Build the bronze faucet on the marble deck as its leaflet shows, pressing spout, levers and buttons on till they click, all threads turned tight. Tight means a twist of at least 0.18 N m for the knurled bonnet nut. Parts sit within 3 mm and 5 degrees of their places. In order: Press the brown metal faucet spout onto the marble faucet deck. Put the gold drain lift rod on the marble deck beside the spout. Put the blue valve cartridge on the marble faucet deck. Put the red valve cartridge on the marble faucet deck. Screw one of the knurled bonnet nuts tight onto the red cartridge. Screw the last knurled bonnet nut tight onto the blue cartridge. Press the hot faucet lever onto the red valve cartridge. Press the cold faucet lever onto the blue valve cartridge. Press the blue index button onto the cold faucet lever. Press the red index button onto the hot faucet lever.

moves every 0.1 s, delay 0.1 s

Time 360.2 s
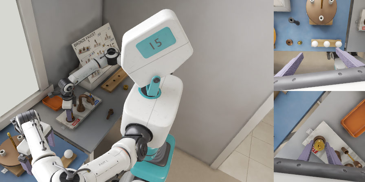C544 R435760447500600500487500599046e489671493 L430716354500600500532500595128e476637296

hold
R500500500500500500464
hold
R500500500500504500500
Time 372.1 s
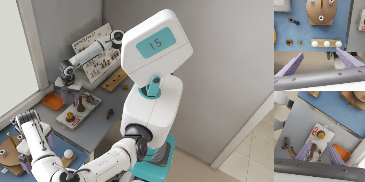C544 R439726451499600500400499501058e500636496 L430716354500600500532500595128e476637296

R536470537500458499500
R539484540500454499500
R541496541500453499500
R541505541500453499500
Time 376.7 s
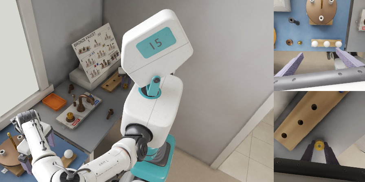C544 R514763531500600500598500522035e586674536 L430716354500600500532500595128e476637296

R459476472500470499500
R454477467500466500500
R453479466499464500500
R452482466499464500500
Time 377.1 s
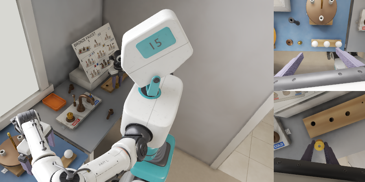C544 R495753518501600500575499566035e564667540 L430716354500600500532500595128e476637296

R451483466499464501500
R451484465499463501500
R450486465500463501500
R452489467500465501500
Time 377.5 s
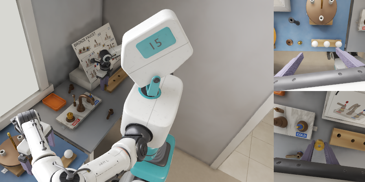C544 R477747504501600500536500593035e544662538 L430716354500600500532500595128e476637296

R457493469500468501500
R466497476500474501500
R479503485500484500500
R489505494500492501500
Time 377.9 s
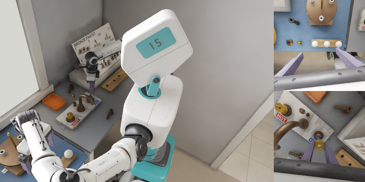C544 R460745491501600500493500600035e523661530 L430716354500600500532500595128e476637296

R496503499
hold
hold
R500503500
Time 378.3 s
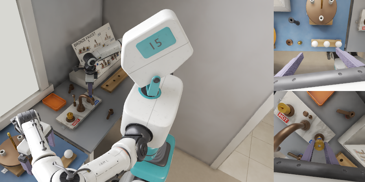C544 R458746491500600500488500599035e521661528 L430716354500600500532500595128e476637296

R499507500
R500511500
R500513500
R500514500
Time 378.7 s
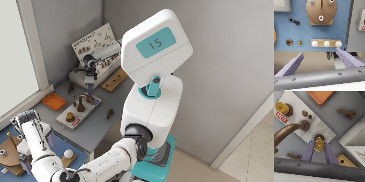C544 R458750490500600500489500599035e520663528 L430716354500600500532500595128e476637296

R500514500
R500514500
R500513500
R500511500
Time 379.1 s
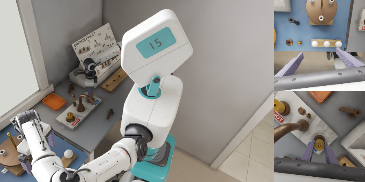C544 R458756490500600500489500599035e519666528 L430716354500600500532500595128e476637296

R500509500
R500505500
hold
hold
R500502500499521500500
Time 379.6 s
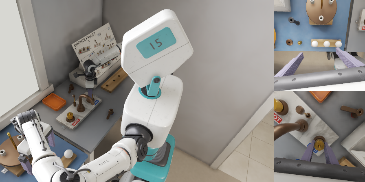C544 R458758491500600500489500599035e519667528 L430716354500600500532500595128e476637296

R500503500499543500500e500499500
R500503500500552500500
R500503500500552500500
R500503500500552500500
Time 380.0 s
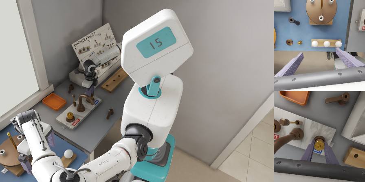C544 R458758491500600500547500588035e519667528 L430716354500600500532500595128e476637296

R500503500500553500500e499498499
R500503500500553500500
R500503500500552500500
R500503500500552500500
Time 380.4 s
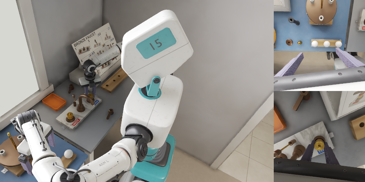C544 R458758491500600500596500530035e518666527 L430716354500600500532500595128e476637296

R500503500500552500500
R500503501500552500500e500498500
R500503501500553500500
R500503501500553500500
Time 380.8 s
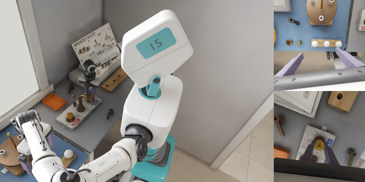C544 R458758491500600500593500463035e518666527 L430716354500600500532500595128e476637296

R500503501500552500500
R500503501500552500500
R500503501500553500500e499497499
R500503500500553500500
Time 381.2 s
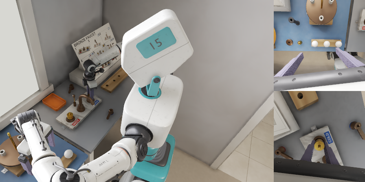C544 R458758491500600500540500408035e518666527 L430716354500600500532500595128e476637296

R500503500500553500500
R500503500500552500500
R500503500500552500500
R500503500500553500500
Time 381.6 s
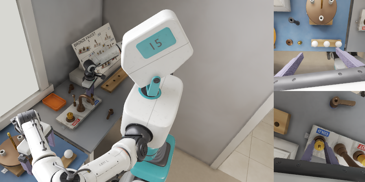C544 R458758491500600500464500407035e518665527 L430716354500600500532500595128e476637296

R500503500500553500500e499496499
R500503500500552500500
R500503500500552500500
R500503500500553500500
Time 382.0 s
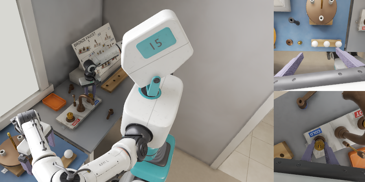C544 R458759491500600500409500459035e518664527 L430716354500600500532500595128e476637296

R500503500500549500500
R500503500500531500500
hold
hold
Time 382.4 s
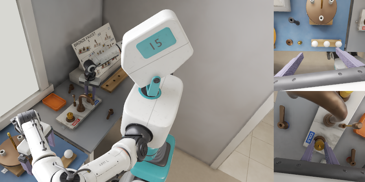C544 R458759491500600500403500523035e518664527 L430716354500600500532500595128e476637296

hold
R500503500500500500510
hold
hold
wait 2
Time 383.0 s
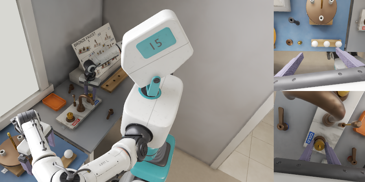C544 R458759490500600500403500524045e518665527 L430716354500600500532500595128e476637296

hold
R500499500500488500500
R500499500500467500500
R500500500500452500500e500499500
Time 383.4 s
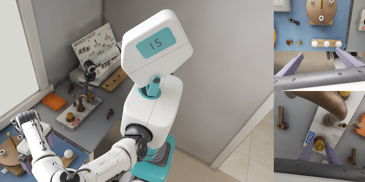C544 R458759490500600500401500517045e518665527 L430716354500600500532500595128e476637296

R501501500500447500500
R500500500500446500500
R500500500500446500500
R500500500500446500500
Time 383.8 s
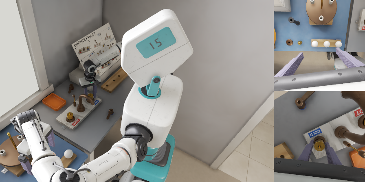C544 R458759490500600500417500444045e518665527 L430716354500600500532500595128e476637296

R500500500500446500500e500500500
R500500500500447500500
R500500500500447500500
R500500501500446500500
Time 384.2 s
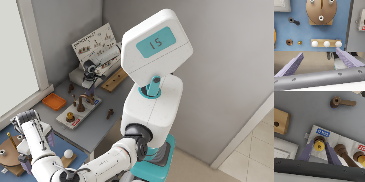C544 R458759490500600500483500401045e518666527 L430716354500600500532500595128e476637296

R500500501500446500500e500500500
R500500500500446500500
R500500499500446500500
R500500500500447500500
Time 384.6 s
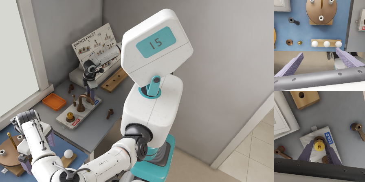C544 R458759491500600500560500420045e518666527 L430716354500600500532500595128e476637296

R500500500499447500500e500500500
R500500500500446500500
R500500500500446500500
R500501500500446500500
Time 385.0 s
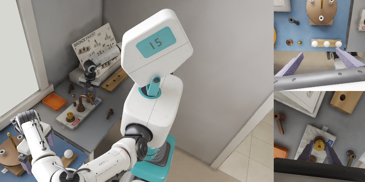C544 R458759491499600500600501499045e519667528 L430716354500600500532500595128e476637296

R500500500500446500500e499498499
R500500500500446500500
R500500499500447500500
R500500500500447500500
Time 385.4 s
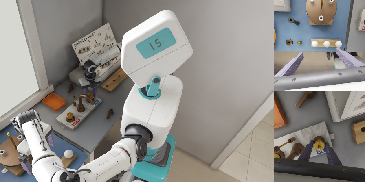C544 R458759491500600500577501564045e519667528 L430716354500600500532500595128e476638296

R500500500500446500500
R500500500500446500500e500499500
R500500500501446500500
R500500500501458500500
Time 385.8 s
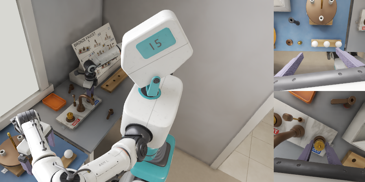C544 R458759491500600499506501600045e519667528 L430716354500600500532500595128e476637296

R500501500500480500500
R500500500
hold
hold
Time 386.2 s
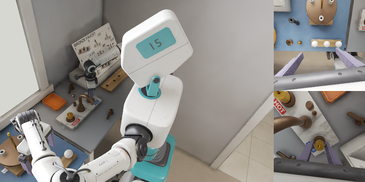C544 R458759490500600500469500595045e519668528 L430716354500600500532500595128e476637296

R500500500500500500460
R500500500500500500460
R500500500500500500460
hold
R500500500500500500464
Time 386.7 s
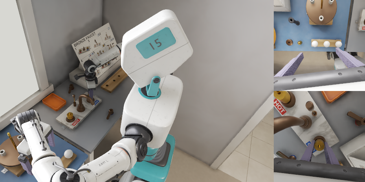C544 R458759491500600500469500595036e519668528 L430716354500600500532500595128e476637296

hold
R500500500500512500500
R500500500500534500500
R500500500500549500500e499496499
R500500500500553500500
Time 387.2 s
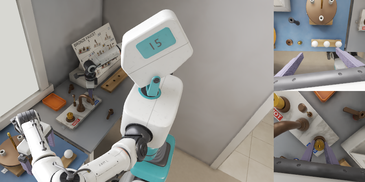C544 R458759491500600500492500600036e519668528 L430716354500600500532500595128e476637296

R500500500500554500500
R500500500500554500500
R500500500500554500500
R500500500500554500500
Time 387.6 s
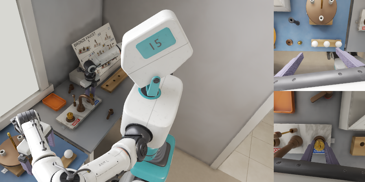C544 R458759490500600500566500575036e519667528 L430716354500600500532500595128e476637296

R500500500500554500500e500497500
R500500500500554500500
R500500501500554500500
R500500501500554500500e499498499
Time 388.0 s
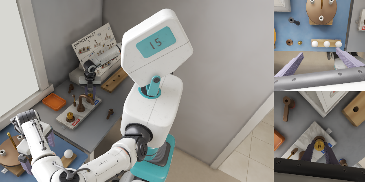C544 R458759490500600500600500493036e518667528 L430716354500600500532500595128e476637296

R500500501500554500500
R500500500500554500500
R501500500500554500500
R501500500500554500500
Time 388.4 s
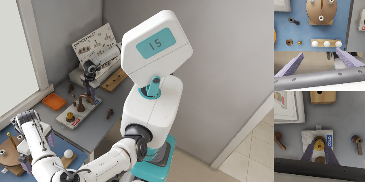C544 R458759490500600500563500423036e518666527 L430716354500600500532500595128e476637296

R501500500500554500500e500498500
R501500500500553500500
R501500500500553500500
R501500500500554500500e499497499
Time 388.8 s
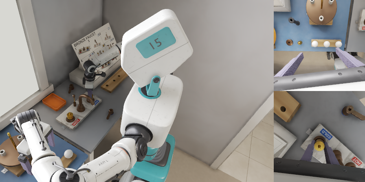C544 R458759491500600500498500400036e518666527 L430716354500600500532500595128e476637296

R501500500500554500500
R501500500500554500500
R501500500500554500500
R501500500500554500500e499496499
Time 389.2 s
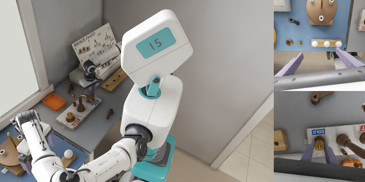C544 R458759491500600500426500433036e518665527 L430716354500600500532500595128e476637296

R500500500500554500500
R500500500500554500500
R500500500500554500500
R500500500500554500500
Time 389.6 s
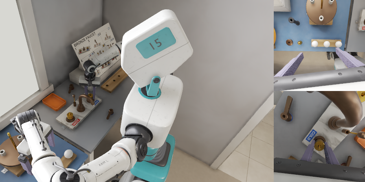C544 R458760491500600500402500518036e518665527 L430716354500600500532500595128e476637296

R500500500500542500500
R500500500500520500500
R500500500500505500500
hold
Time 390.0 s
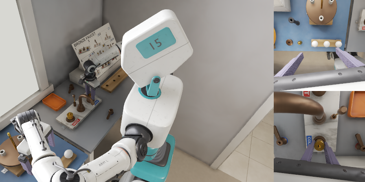C544 R458760491500600500421500561036e518665527 L430716354500600500532500595128e476637296

hold
R500500500500500500510
hold
hold
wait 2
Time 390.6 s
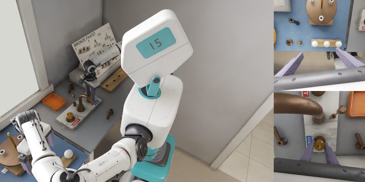C544 R458760491500600500421500562045e518665527 L430716354500600500532500595128e476637296

hold
R500500500500488500500
R500500500500466500500e499497499
R500500500500451500500
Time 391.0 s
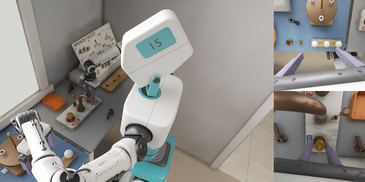C544 R458760491500600500409500541046e518664527 L430716354500600500532500595128e476637296

R500500500500447500500
R500501500500446500500
R500500500500446501500
R500500500500447500500
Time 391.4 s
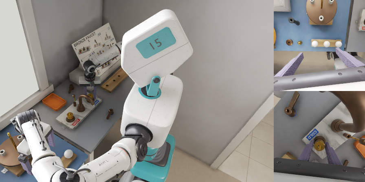C544 R458760491500600500404500472046e518665527 L430716354500600500532500595128e476637296

R500500500500446500500e500499500
R500500500500446500500
R500500500500446500500
R500500500500446500500
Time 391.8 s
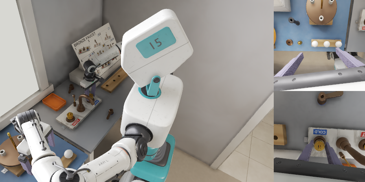C544 R458760491500600500454500411046e518665527 L430716354500600500532500595128e476637296

R499500500500446500500
R500500500500447500500e500500500
R500500500500447500500
R500500500499446500500
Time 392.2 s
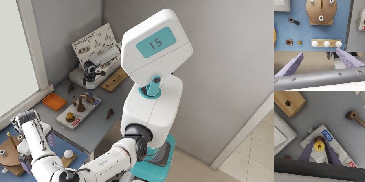C544 R458760491500600501532501405046e518666527 L430716354500600500532500595128e476637296

R501500500500446500500e500501500
R501500500500446500500
R500500499500446500500
R500500500500446500500e500499500
